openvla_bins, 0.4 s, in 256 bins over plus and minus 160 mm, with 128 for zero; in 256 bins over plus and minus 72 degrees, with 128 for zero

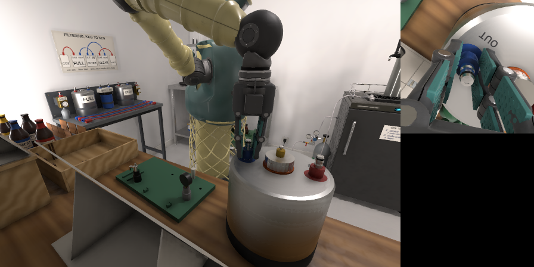R 112 32 430, 1 93 37, 98 6 -18, 23. Camera 1219, -1 -93 -38

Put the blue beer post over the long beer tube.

129 127 128 129 207 160 28
